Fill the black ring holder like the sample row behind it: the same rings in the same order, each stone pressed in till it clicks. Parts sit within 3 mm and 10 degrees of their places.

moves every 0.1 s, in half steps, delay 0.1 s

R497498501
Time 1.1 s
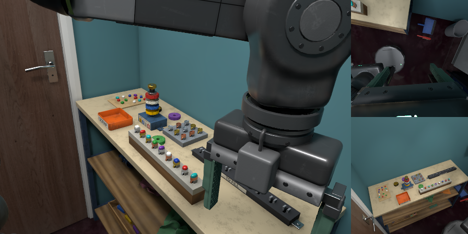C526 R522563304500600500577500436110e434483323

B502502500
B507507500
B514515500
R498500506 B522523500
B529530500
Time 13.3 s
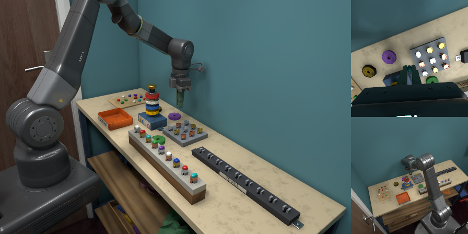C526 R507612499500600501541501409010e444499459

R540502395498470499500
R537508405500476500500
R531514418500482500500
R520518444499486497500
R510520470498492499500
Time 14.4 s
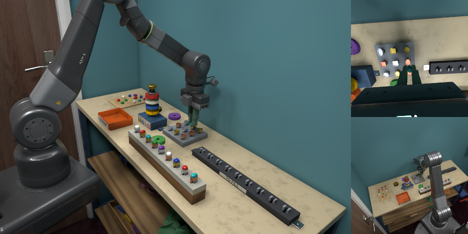C526 R517617475500600500560500420010e451499450

hold
hold
R497498501
R495498503
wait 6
R499506502
R499512504
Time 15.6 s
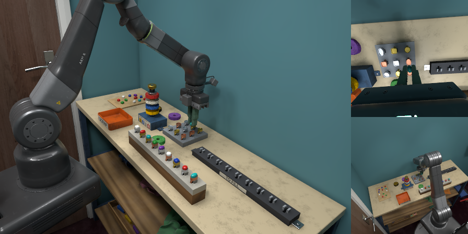C526 R517617475500600500560500420010e451499451

R501514504
R499512504
R497518501
R498524499
R498522499
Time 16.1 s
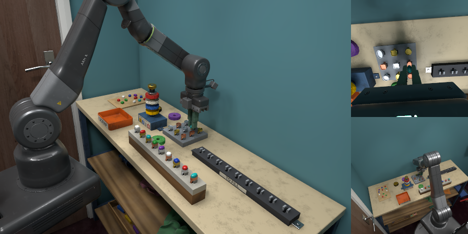C526 R517622476500600500560500420010e454501453

R498514499
R498506499
R498504499
hold
hold
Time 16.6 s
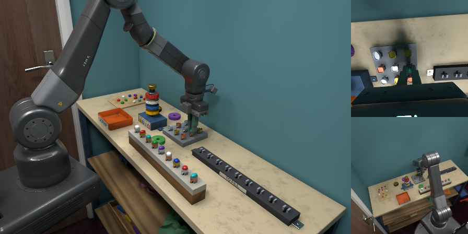C526 R517626476500600500560500420010e455502454

R498500499
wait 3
R498506499
R498510499
R498514499
R498518499
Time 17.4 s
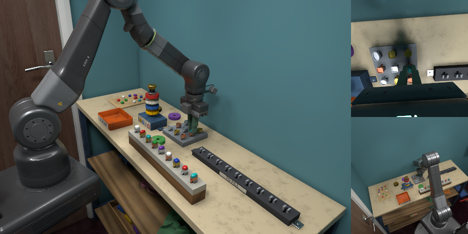C526 R517626476500600500560500420010e455503454

hold
R496518499
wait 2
R496512499
R496506499
R496500499
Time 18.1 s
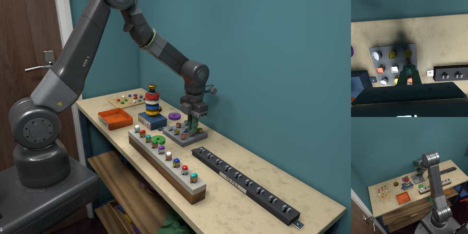C526 R517626476500600500560500420011e455503454

R496492499
R498484499
R498476499
R498474499
R498476499
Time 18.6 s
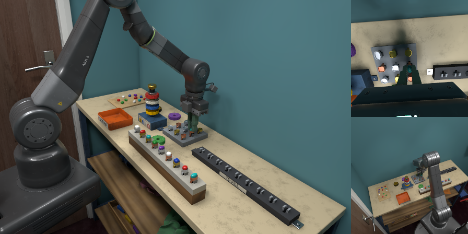C526 R517622476500600500560500420010e453501452

R498486499
hold
hold
R498482499
R500462494
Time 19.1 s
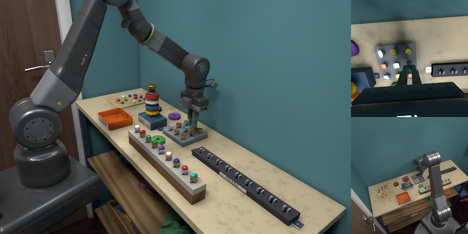C526 R517619476500600500560500420010e452500452

R505446470
R513446441
R522462413500502500500
R527486397
R526512401498502499500
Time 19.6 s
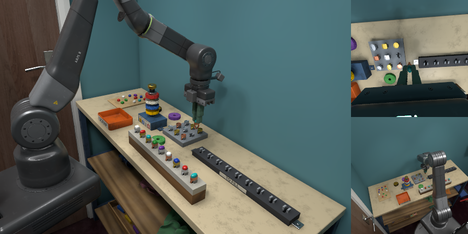C526 R522609459500600501559501420010e450495441

R520530418498502499500
R510534451498502499500
R503528478
R498518493
R497510497
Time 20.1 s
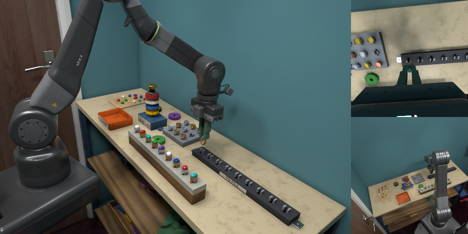C526 R525617447500600500559500419010e455498438

hold
hold
R497498501
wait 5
R497504503
R496508505
R496510505
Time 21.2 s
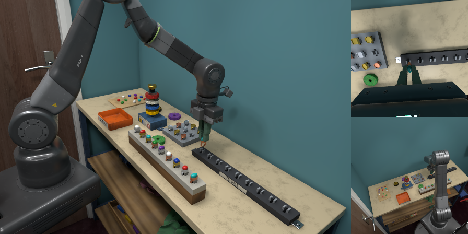C526 R525618448500600500558500419010e456498439

R495510503
R496512501
R497512501
R497514501
R498518499
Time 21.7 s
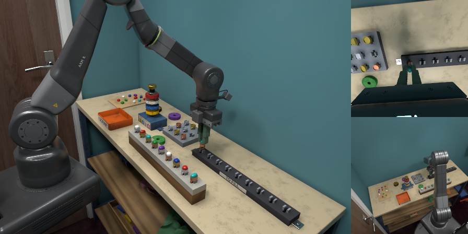C526 R525621448500600500558500419011e458500440

R496518499
R498516499
R498510499
R498504499500502500510
hold
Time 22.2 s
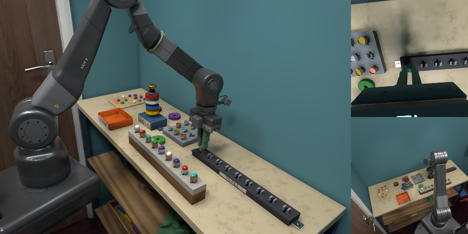C526 R525626448500600500558500419011e460501440

hold
hold
hold
hold
R496484501
R491468503501500498504
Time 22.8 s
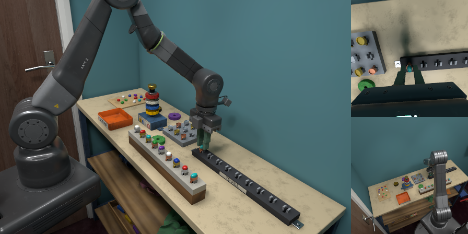C526 R525625448499600500558500418020e459501440

R470458515
R446458531
R423464544
R409470553
R404476555
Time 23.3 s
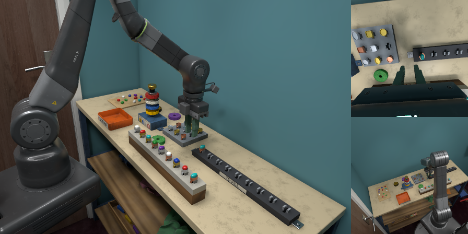C526 R509615457501600500558499418024e444492441

R405480553
R405482553
R406482556
R406484558
R406484558
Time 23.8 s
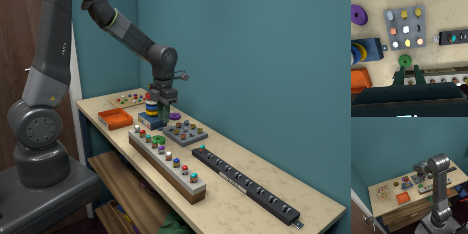C526 R484610472501600499558499418024e426486441

R409486561
R412490564
R418494572
R422496578
R429500584
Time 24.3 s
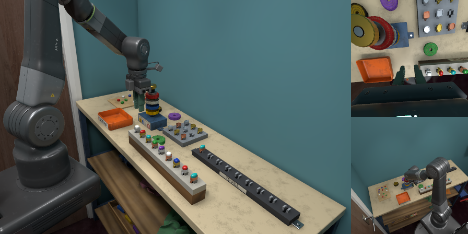C526 R461608490501600499558499418024e415485443

R433504590
R442508595
R450512597
R457514602
R460516603
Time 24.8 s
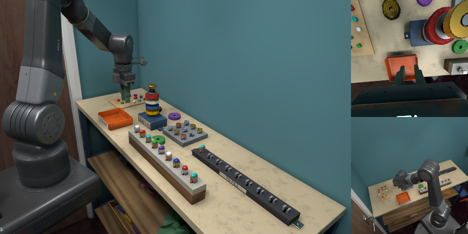C526 R445611518501600499558499418024e412489457

R465518602
R465520602
R465520602
R467520601
R468522599
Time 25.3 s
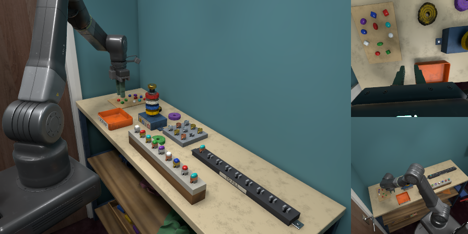C526 R437616543501600499558499418024e410499477

R466522598
R470524587
R475524572
R485520548
R491514527
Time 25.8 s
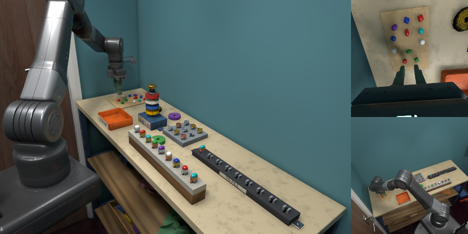C526 R429623565500600499558499418024e407511492

R497508510
R499506502
hold
hold
hold
hold
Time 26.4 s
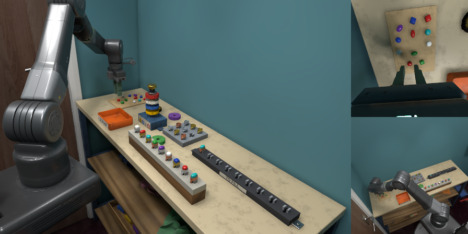C526 R429624567500600500558499418024e407513494

hold
R503498497
hold
R501498496
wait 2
R501508498
R501518498
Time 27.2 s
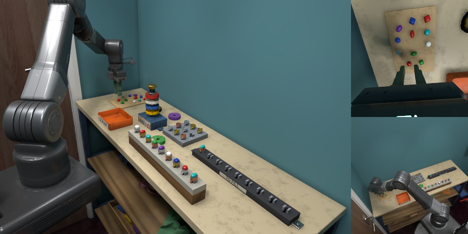C526 R429624566500600500558500418024e407513494

R501524498
R501524498
R499522496
R501518496
R501510498
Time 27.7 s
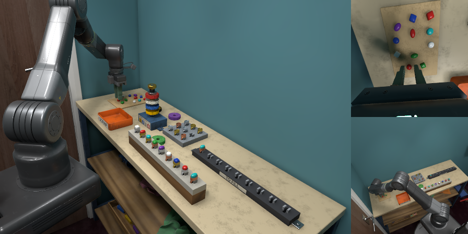C526 R429631566500600500558499418024e407516497

R501504498
hold
R499498497500500500476
hold
hold
hold
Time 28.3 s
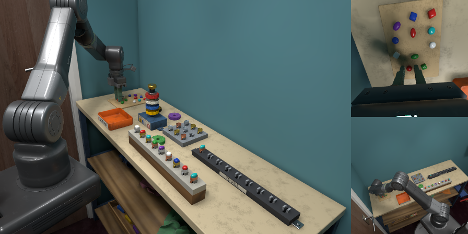C526 R429632566500600500558499418015e407516497

hold
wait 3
R501482496
R504464495
R519446487
R540440475
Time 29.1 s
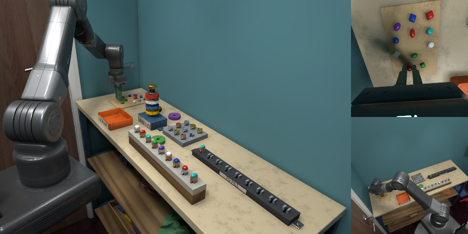C526 R430627566500600500558499418013e408513494

R564448458
R582464447
R592480442
R595488440500498500500
R595492440
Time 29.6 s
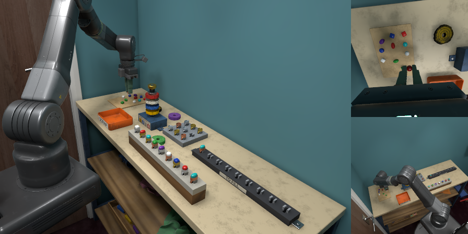C526 R450618554500600500558500418013e418506484

R595494440
R595496440
R595496440
R595496440
R593496440
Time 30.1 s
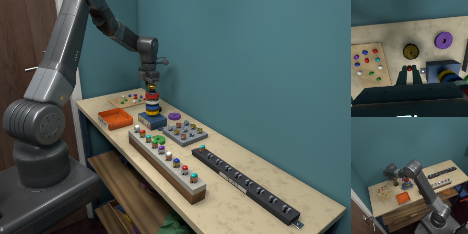C526 R478616537500600500559500419013e431504478

R592496437500498500500
R591496435
R585496427
R575496419
R553496408
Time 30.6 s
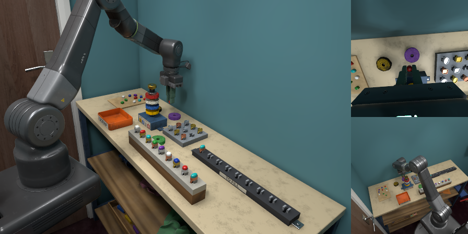C526 R500616521499600500559501419013e443504470

R528496400
R493498397
R466502398498498499500
R457512412
R461522431
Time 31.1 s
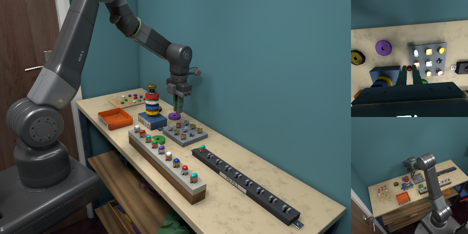C526 R501616494500600500560500420013e441496457

R474526456
R486522479500500500500
R494516492
R499508497
R499502497
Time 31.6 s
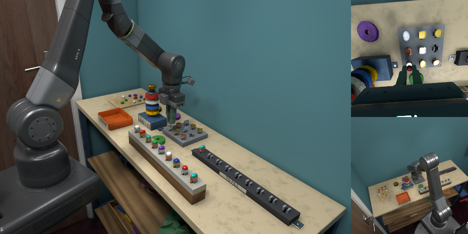C526 R496622486500600500560500420013e441496456

R498500499
hold
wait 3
R496498499
hold
hold
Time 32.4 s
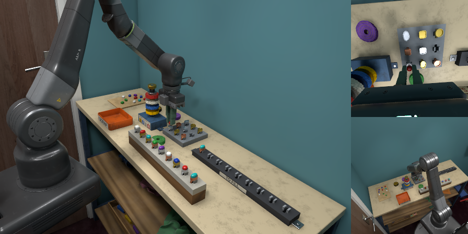C526 R496622487500600500560500420013e441496456

hold
R498508499
R498518499
R498516499
R498508499
hold
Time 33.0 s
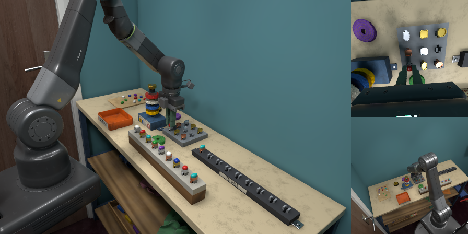C526 R496625487500600500560500420013e442497457

R498500499
hold
R498502499
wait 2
R498506499
R498512499
R498516499
R498520499
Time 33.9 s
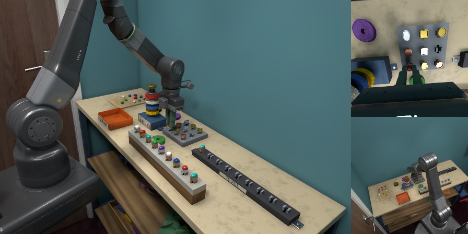C526 R496626487500600500560500420013e443497458

hold
hold
R498512499
R498506499
R498500499
R498492499
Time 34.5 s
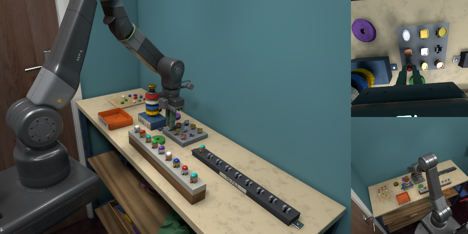C526 R496626487500600500560500420014e442497458

R498484499
R498476499
R498476499
R498478499
R498486499
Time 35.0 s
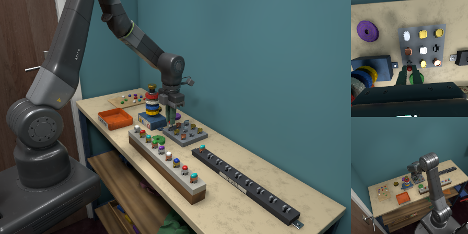C526 R496621487500600500560500420014e440495455

hold
R499498497
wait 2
R498484499
R501468496
R513456479
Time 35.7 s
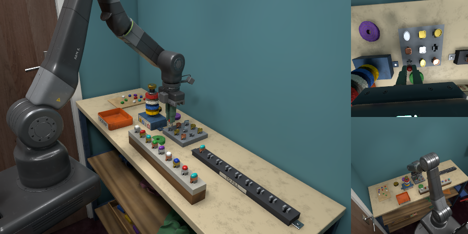C526 R496617486500600500560500420014e438494453

R528456459
R544466436
R554478423
R561488417
R561496415498502499500
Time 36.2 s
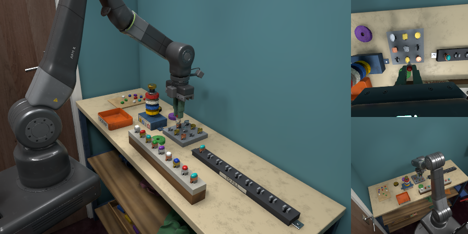C526 R507610472500600500560501420014e441492444

R560502412
R559504414
R559510416501502498500
R558516420
R547524431
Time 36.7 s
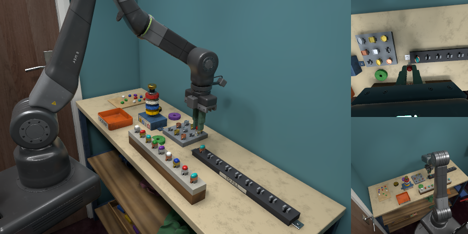C526 R523611450500600501559501419014e453496437

R536528447498502499500
R521526469
R507520485
R499514496
R498506499
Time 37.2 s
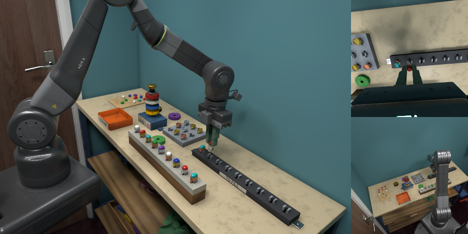C526 R531618440500600500558500419014e460500435

R498502499
hold
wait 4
R496498501
hold
hold
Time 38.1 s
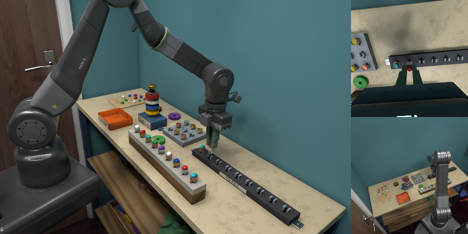C526 R531619439500600500558500418014e460500435

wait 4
R497500501
R497504501
R496508501
R496510499
R498514499
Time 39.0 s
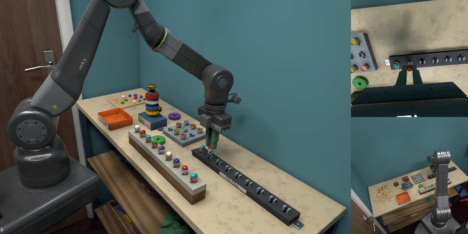C526 R530621440500600500558500418014e461501436

R498518499
R498518499
R498516499
R497510501
R496504501500500500510
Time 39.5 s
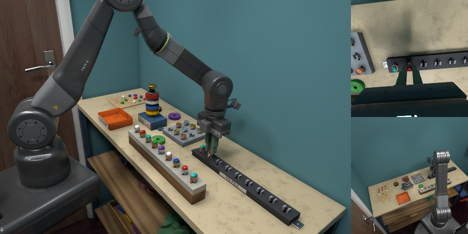C526 R531625440500600500558500418014e463503436

hold
hold
hold
hold
R498498499
